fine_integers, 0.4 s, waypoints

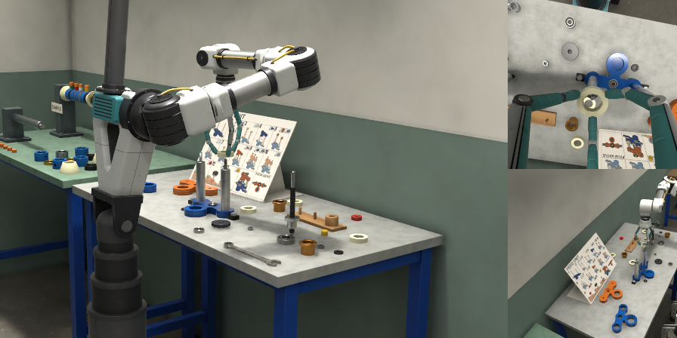R 428 91 208, 0 -1 -100, 33 94 -1, 45, tips 0 -29 199, 26 15 199, -25 15 199. Base. Camera -894 -1839 644, 58 79 -21, 80 -59 1
42764,9142,20834,5267,30921,-96,4547,0,-2899,19866,2558,1489,19882,-2474,1478,19900,0,0,0

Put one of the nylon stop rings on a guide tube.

42715,9097,10680,5258,30934,2,3068,0,-1924,19674,1243,754,19518,-1187,722,19528,-7,2,1
